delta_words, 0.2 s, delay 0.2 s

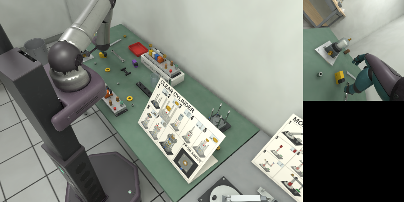R -355 894 1268, 4 87 49, -62 -36 70, 78, tips 15 0 124, 24 93 125, 7 94 125, -10 40 66, -22 38 59. Base. Camera 1009, 0 75 66, 100 0 0

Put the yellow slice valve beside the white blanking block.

R left 1 down 31 away 44 tipaway 2 ccw 34 tipright 22 open 1t500500500i500501500m500500500r500500500l500500500 B500500500
